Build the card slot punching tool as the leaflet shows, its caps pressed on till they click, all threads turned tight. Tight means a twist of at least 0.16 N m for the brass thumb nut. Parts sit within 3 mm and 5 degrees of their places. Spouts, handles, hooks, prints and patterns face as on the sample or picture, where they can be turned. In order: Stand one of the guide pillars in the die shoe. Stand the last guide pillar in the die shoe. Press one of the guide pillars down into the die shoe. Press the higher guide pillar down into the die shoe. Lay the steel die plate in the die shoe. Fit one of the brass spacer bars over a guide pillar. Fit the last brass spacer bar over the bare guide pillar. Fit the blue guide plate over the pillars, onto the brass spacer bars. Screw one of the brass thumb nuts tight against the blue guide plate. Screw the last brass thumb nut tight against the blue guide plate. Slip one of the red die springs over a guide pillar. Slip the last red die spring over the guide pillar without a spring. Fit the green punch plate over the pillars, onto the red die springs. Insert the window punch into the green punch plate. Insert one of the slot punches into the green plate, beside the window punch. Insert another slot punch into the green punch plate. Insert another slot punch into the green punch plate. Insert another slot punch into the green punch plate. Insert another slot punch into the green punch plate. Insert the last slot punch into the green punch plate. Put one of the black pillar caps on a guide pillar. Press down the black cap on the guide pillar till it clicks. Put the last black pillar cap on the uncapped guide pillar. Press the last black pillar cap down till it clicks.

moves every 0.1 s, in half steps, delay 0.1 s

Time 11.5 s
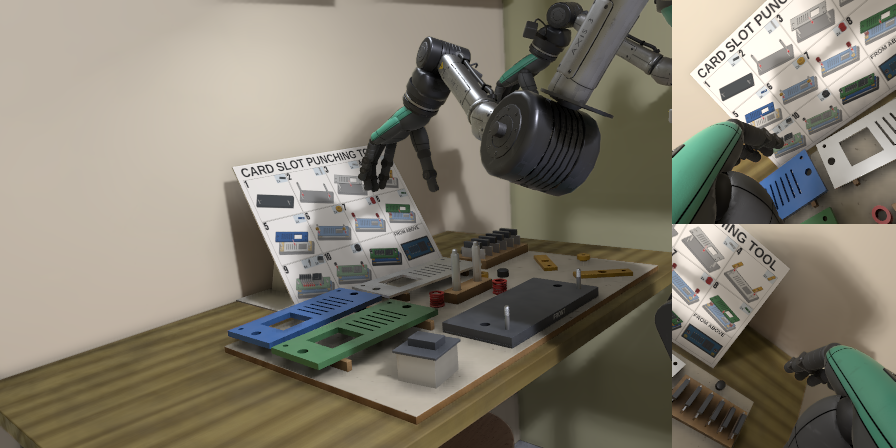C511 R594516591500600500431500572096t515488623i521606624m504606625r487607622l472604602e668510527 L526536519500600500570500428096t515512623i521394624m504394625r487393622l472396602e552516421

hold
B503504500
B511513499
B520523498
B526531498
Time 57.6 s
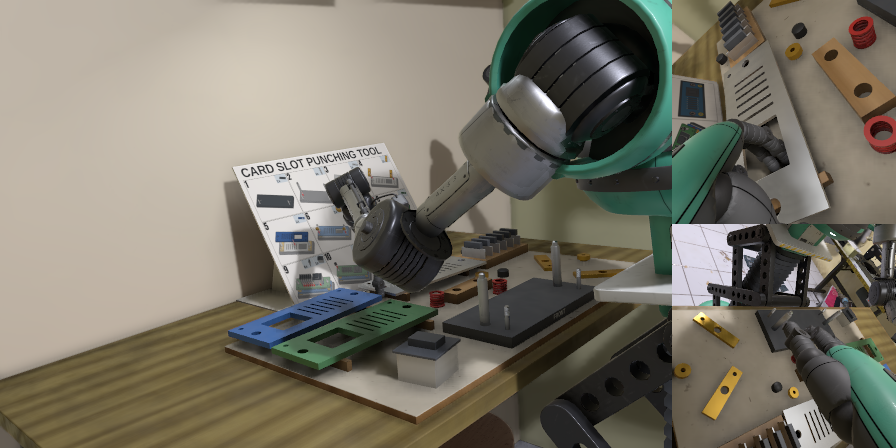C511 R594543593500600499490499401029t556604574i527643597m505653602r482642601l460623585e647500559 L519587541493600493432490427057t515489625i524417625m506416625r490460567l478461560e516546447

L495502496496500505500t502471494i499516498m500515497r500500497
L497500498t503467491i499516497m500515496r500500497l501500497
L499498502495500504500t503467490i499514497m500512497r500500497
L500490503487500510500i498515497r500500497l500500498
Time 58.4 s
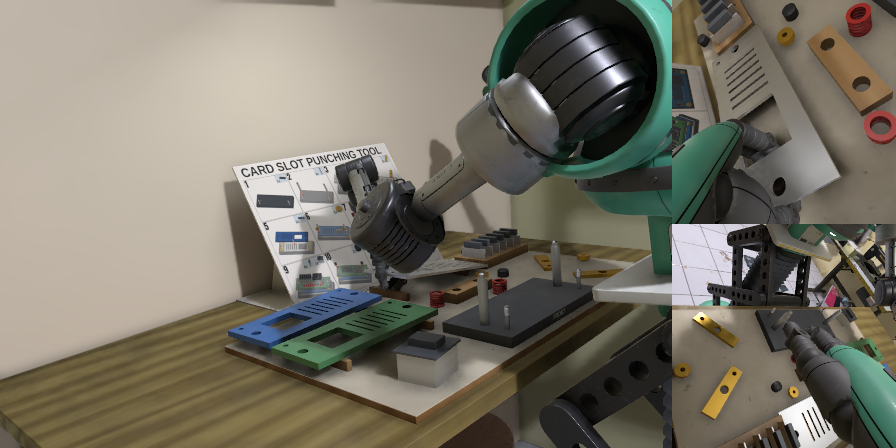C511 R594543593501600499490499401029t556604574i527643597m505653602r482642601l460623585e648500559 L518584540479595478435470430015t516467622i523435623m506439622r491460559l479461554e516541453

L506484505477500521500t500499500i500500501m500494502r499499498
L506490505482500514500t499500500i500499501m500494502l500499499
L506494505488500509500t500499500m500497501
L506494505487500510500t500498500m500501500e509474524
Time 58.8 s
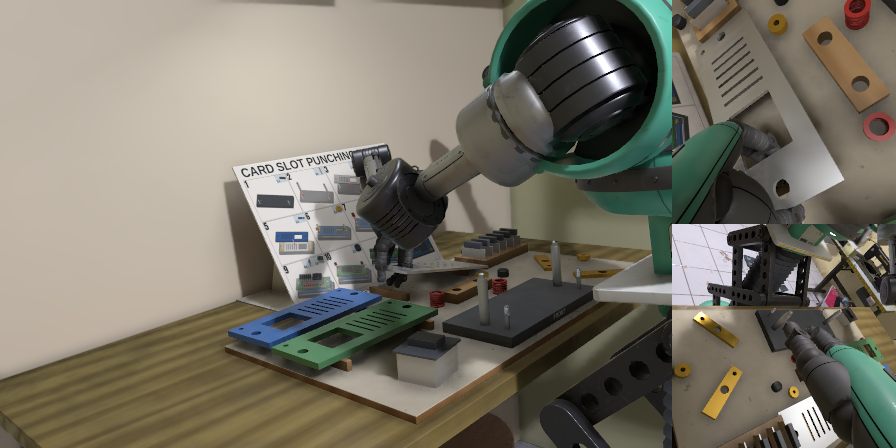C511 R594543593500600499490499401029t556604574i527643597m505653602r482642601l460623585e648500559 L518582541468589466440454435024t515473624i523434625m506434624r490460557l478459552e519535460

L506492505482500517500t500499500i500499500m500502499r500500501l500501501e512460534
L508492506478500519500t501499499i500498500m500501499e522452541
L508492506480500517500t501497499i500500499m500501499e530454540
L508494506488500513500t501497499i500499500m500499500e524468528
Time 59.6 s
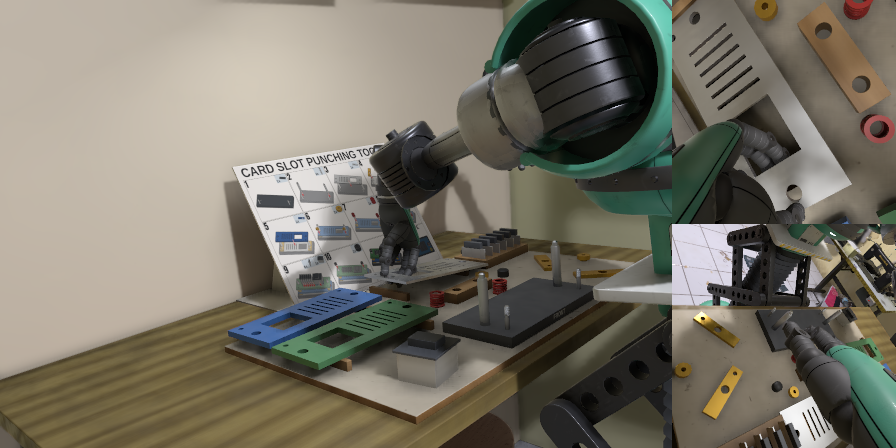C511 R594543593500600499490499401029t556604574i527643597m505653602r482642601l460623585e648500559 L519581542456576453449435444025t515473623i523431625m506435624r490460558l478460553e525523470

L500502503t501490498i499505499m500502499r500499504l501500503e502494504
L503502502t502477492i499514497m500510496r500499498l500499498e502492504
L503502502t503474490i498516496m500512495r500500497l501500497e502494504
L503500502t503474487i498517494m500514494r500500497l501500498e502492504
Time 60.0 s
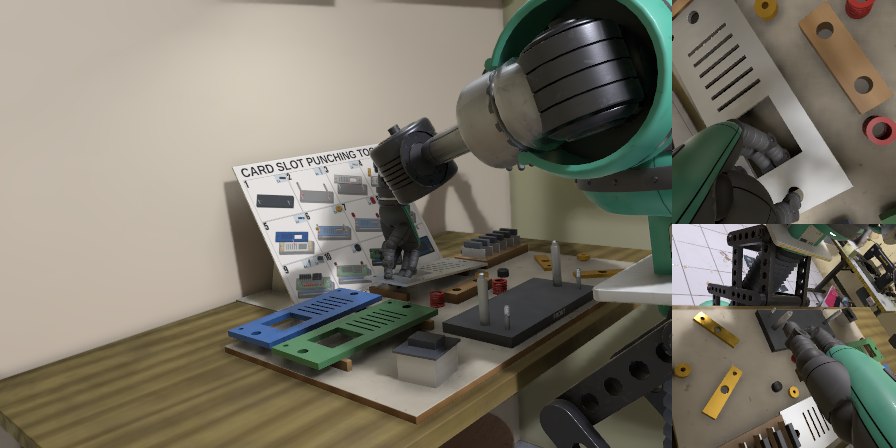C511 R594543593500600499490499401029t556604574i527643597m505653602r482642601l460623585e648500559 L519582542456576452449435444006t517458620i523436624m506439622r490459562l479460556e525522471

L505502504t503476487i498516494m499512494r500500497l501499498e504494505
L505502506t504473485i498517494m499514494l500500498e504492505
Lt504472485i498517495m499515494r500500497l500500498e504494505
L506494505502500497500t504470483i498517495l500500498
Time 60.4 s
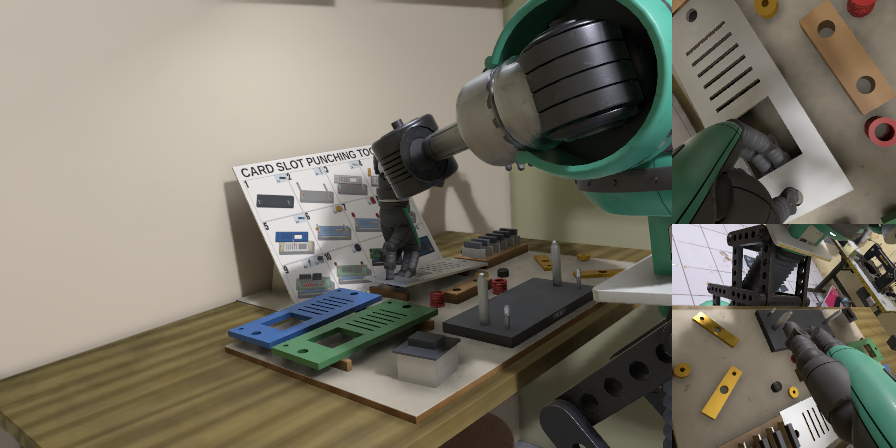C511 R594543593501600499490499401029t556604574i527643597m505653602r482642601l460623585e647500559 L519583542455576452449435444003t516458620i522439623m506442622r490459560l479460554e526521471

L505488504504500495500t505468481i498518494m499516492r500499498l500499498
L503484502506500495500t504468482i498518494m499515493r500499498e477490491
L508478503509502492500t504473486i499512496m500505498l500499499e471486489
L508470503509502492500t502479489i500508498m501498502r499499499l500499499e471484486
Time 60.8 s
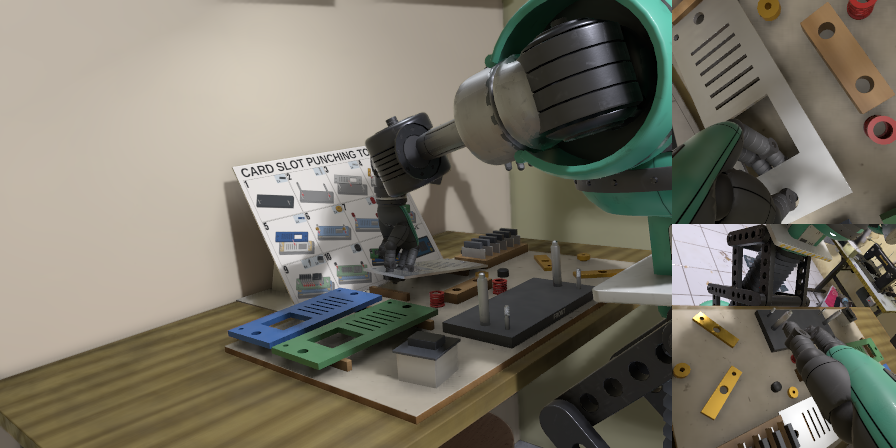C511 R594543593501600499490499401029t556604574i527643597m505653602r482642601l460623585e647500559 L519581542457578454448437442000t517456620i522444623m505452619r490459557l479459552e523520470

L506468502508500493500t501484492i500506498m500496502e473482490
L505478504t500489495i499505499m500496502r500499499l500499499e484486491
L503490502502500497500t499491497i499506499m500502500r500499499e494494498
L502496501t499493498i499506499m500502500
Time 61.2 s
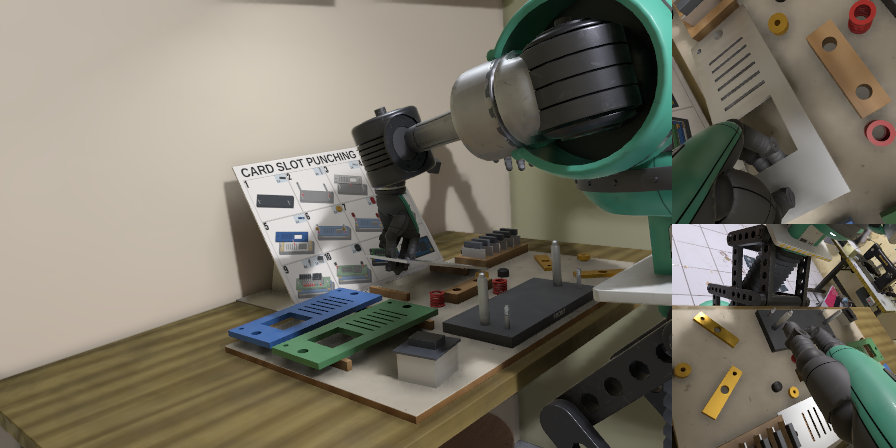C511 R594543593500600499490499401029t556604574i527643597m505653602r482642601l460623585e648500559 L520577543460581457445441440000t517454620i523442624m506447622r490458556l478458551e518517468

Lt499494498
Lt499496499i499505499m500500501
L498496499t500498499i500502499m500499500
L495496496499500502500t500500499i500499500
L495502496t500501500i500499500m500499500e499490502
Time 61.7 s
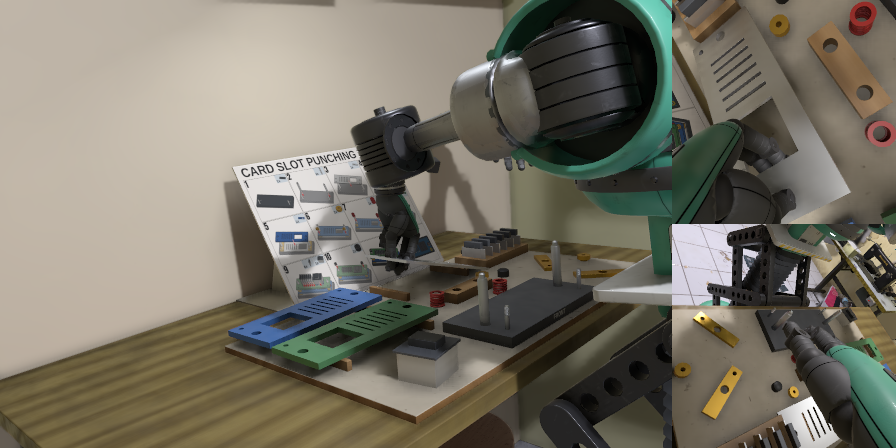C511 R594543593500600499490499401029t556604574i527643597m505653602r482642601l460623585e648500559 L520577543460581457445442440000t517455621i523440625m506448622r490457556l478458551e518516468

L497506498t500501500i500501500e499490502
L498508496502500497500t500501500i500500499m500499500e492498497
L496510495t499504500i500498499m500496499
L496512495504500495500t499505500i500497499
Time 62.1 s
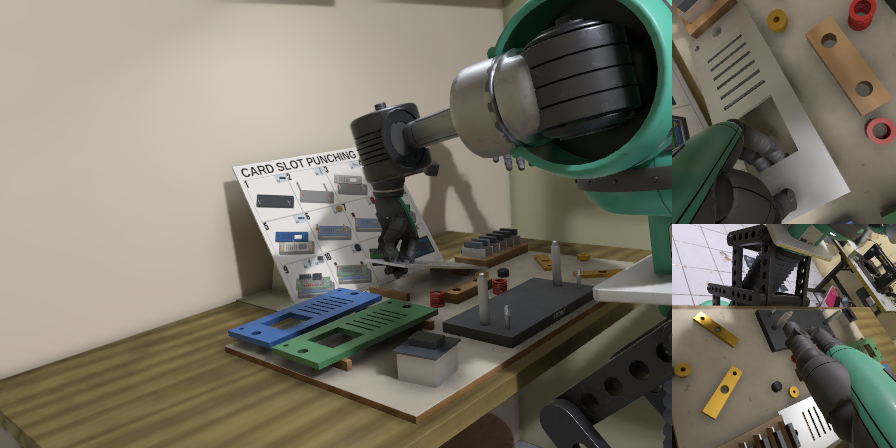C511 R594543593500600499490499401029t556604574i527643597m505653602r482642601l460623585e648500559 L519578542461581457445442440000t517456620i524438625m506446622r490457556l478458551e517515468

L498512496504500495500m500497500
L498512499506500495500t498512503i499496501m500492502r500501504l500502503
L497512498506500495500t498516504i499496501m501490503r500501503l500501503
Lt498519505i500496501m501490503r500502507l501502506
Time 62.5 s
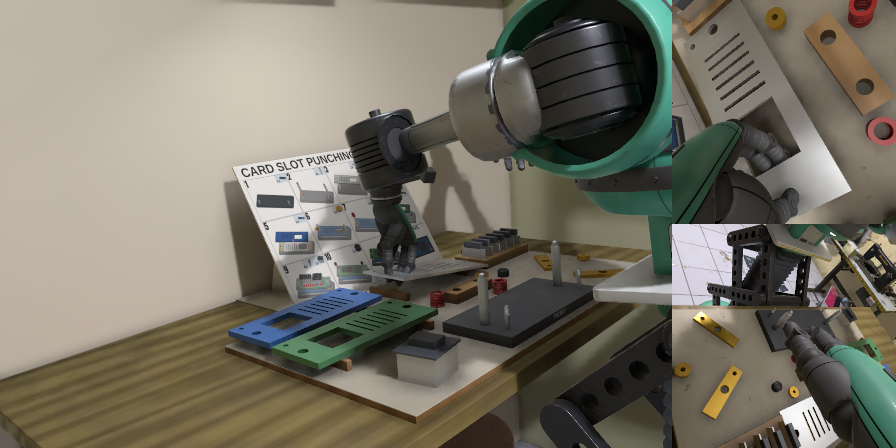C511 R594543593500600499490499401029t556604574i527643597m505653602r482642601l460623585e648500559 L519581542463584460443446438010t517460621i523432625m506438623r490458558l478459552e516517466

Lt498519504m501493502r500501504l501501503
Lt499508502m500497501
Lt500497500i500502500r500500502l500500502
L503498500t501494500i500503500m500502500r500501503
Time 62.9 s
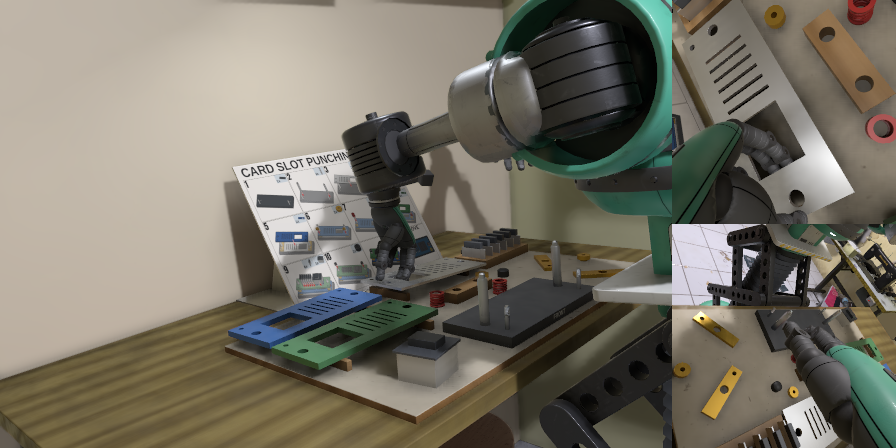C511 R594543593500600499490499401029t556604574i527643597m505653602r482642601l460623585e647500559 L518582542464585461443447438036t514479625i524428626m507429626r490459562l478460556e515518465

L501504498t500495499i500504499m500503499r500500502
L498510499i500505499m500504499r500500502l500500502
L497512498i500505499m499504499
L500508497m499504499l501500501
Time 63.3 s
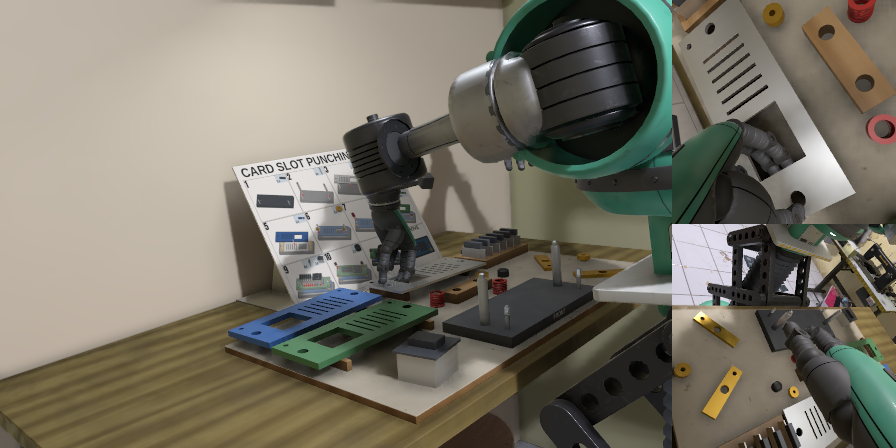C511 R594543593500600499490499401029t556604574i527643597m505653602r482642601l460623585e648500559 L518584542464585461443447438028t515473624i524430626m507431626r490460565l478460559e515519465

L501504498i499505499
L502502501m500503499
L503500502m500503499l500501500
L508498506
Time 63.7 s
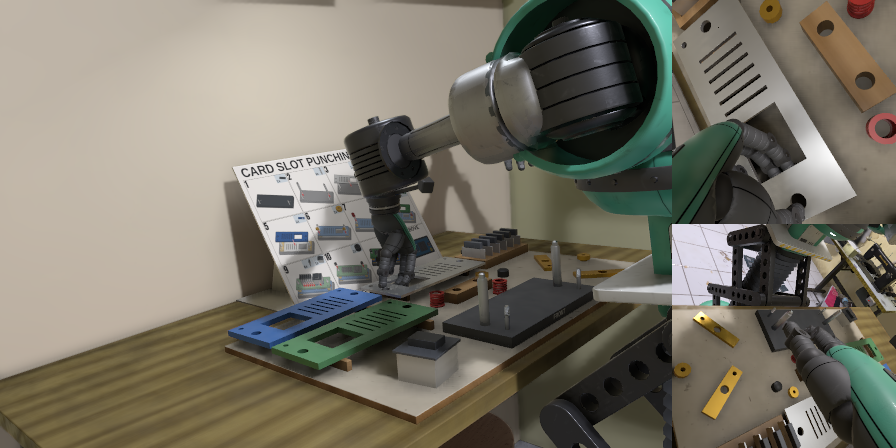C511 R594543593500600499490499401029t556604574i527643597m505653602r482642601l460623585e648500559 L518585542464585461443447438024t515473624i523433625m506434625r490460566l479461559e515519465

L511496508
L513496510
L510496510i500501500
L507496508i500499500
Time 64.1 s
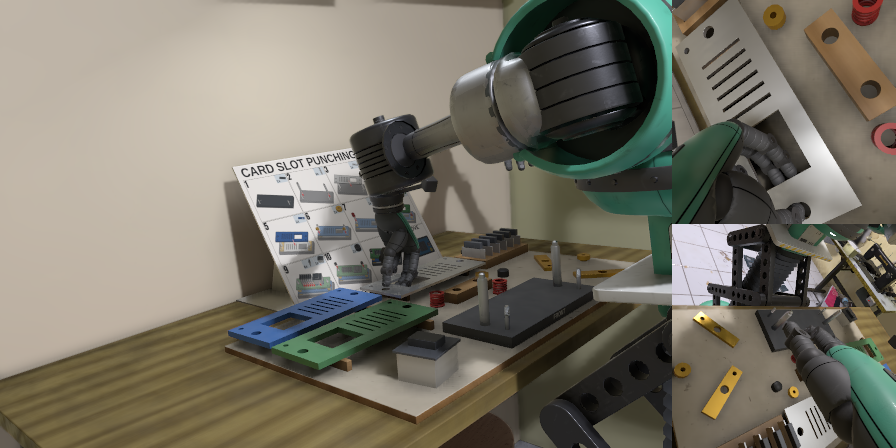C511 R594543593500600499490499401029t556604574i527643597m505653602r482642601l460623585e647500559 L520585543464585461443447438023t515473624i523435625m506435625r490460566l479461559e517519467

L505498504m500500501
Li501500500m500499500
Lm500499500
Lm500499500
L500498497501500498500t500503500i500496500m500496500
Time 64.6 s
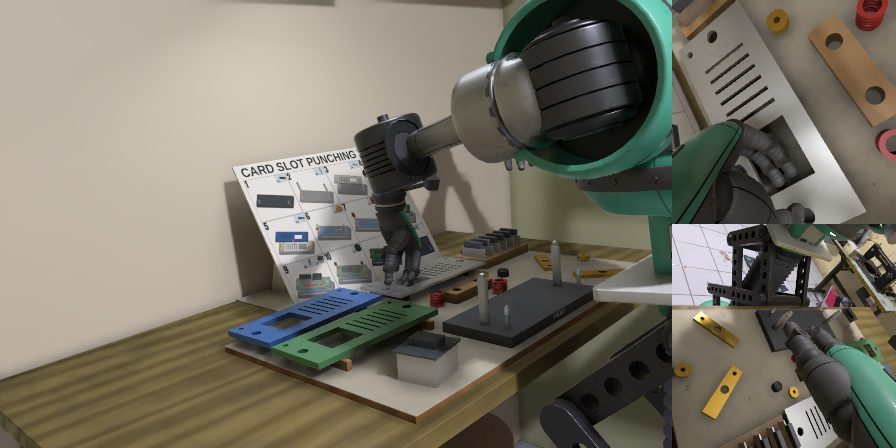C511 R594543593500600499490499401029t556604574i527643597m505653602r482642601l460623585e648500559 L521585544464585461443447438023t515473624i524434625m506435625r490460566l479461559e519519468

L499496494505498496500
L497494490509498492500t500503500m500497500
L497494488513498490500t500504500i500496500m500496500
L498494486514496488500
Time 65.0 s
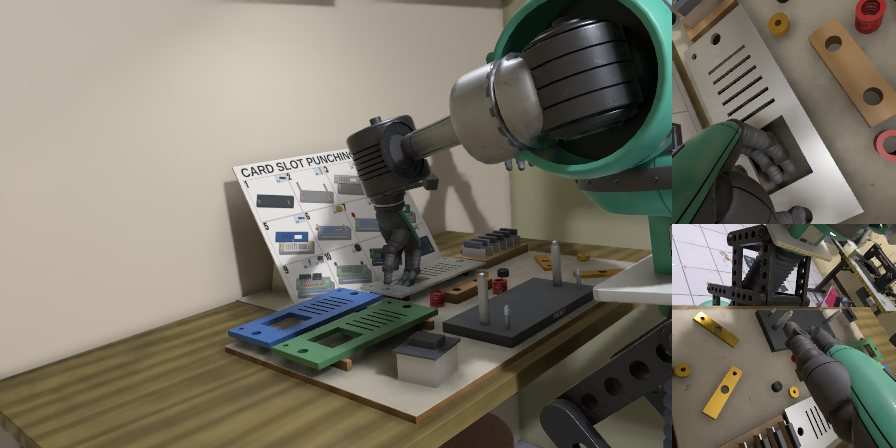C511 R594543593500600499490499401029t556604574i527643597m505653602r482642601l460623585e648500559 L521584543467587463442451436030t515475624i524430625m506431625r490460566l479461559e515520465

L501496486514496488500t500505500i500495500m500495500
L499496484514496488500i500498500m500497500
L498496486514496488500t501506500i500495500m500495500
L498498486514496488500t501503500i500498500m500497500
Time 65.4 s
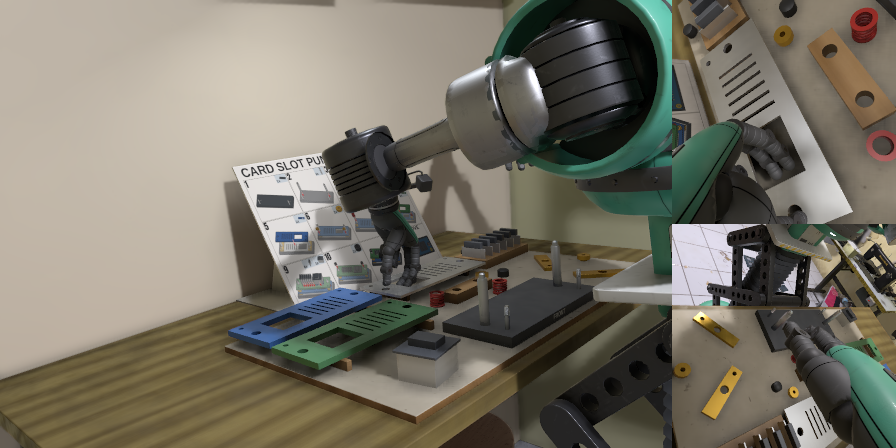C511 R594543593500600499490499401029t556604574i527643597m505653602r482642601l460623585e648500559 L521583541475593472440463429039t514480624i524426625m506426625r490460566l479461559e507523456

L501500486511498488500t500506500i500494500m500494500
L501502486511498488500t500502500i500498500m500498500e479508467
L498502489512498491500t500506500i500494500m500494500
L494502491510498493500
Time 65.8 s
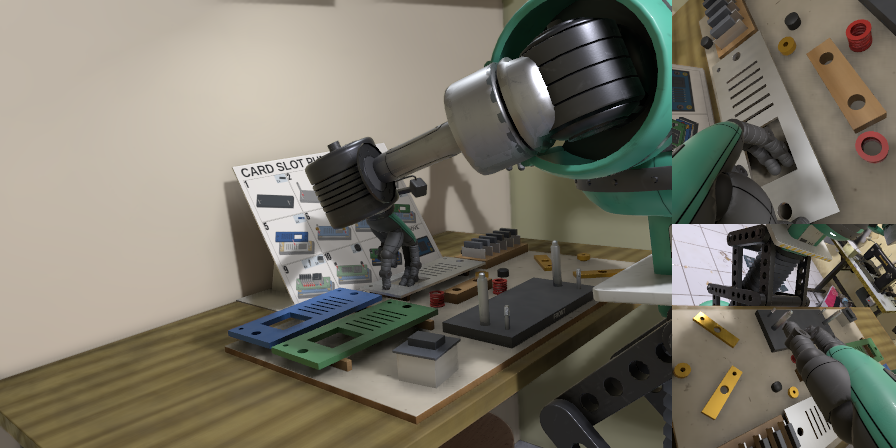C511 R594543593500600499490499401029t556604574i527643597m505653602r482642601l460623585e648500559 L521584538484597481438475425050t515485624i524421625m506421625r490460566l479461559e502525448

L495502494509500492500
L497504498508500493500
L500508497506500495500
L500512497505500496500
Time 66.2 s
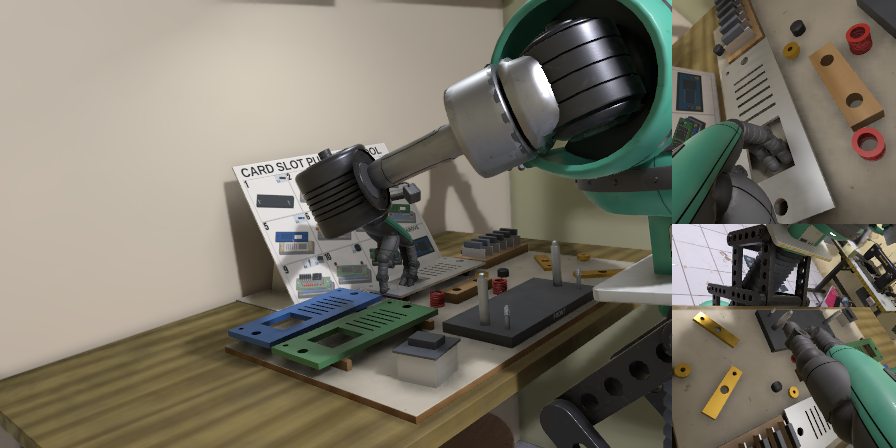C511 R594543593500600499490499401029t556604574i527643597m505653602r482642601l460623585e648500559 L521585537490599488438484423058t515490624i524417625m506416625r490460566l479461559e500528443

L498508499502500497500
L500502500501500498500
hold
hold
